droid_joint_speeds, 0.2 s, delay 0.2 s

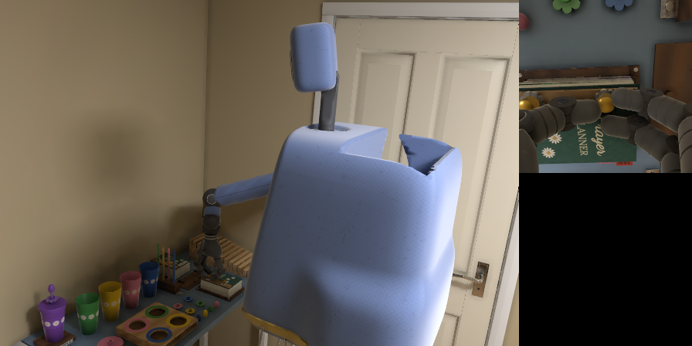R joints 61 56 -84 87 -71 -15 123, 721 -476 64, 0 0 -100, 100 -9 -1, 4, tips 0 -16 158, 15 15 160, -15 6 158. Torso joints 921. Base. Camera -346 992 1034, 48 -84 -26, -86 -51 6

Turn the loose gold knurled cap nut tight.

[-0.15, 0.00, 0.22, 0.01, -0.08, -0.07, 1.43, 1.00, 0.000, 0.000, 0.000, 0.000, 0.000, 0.000, 0.000, 0.000, 0.000, 0.001, 0.000, 0.000, 0.00]
